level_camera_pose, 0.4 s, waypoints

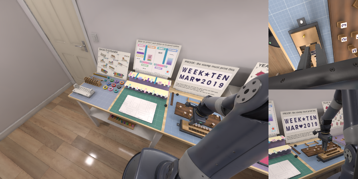R 407 615 275, 0 100 0, 37 0 93, 14. Base. Camera 686, 0 72 69, 100 0 0
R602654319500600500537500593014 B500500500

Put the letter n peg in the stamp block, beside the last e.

R602655319500600500537500593000
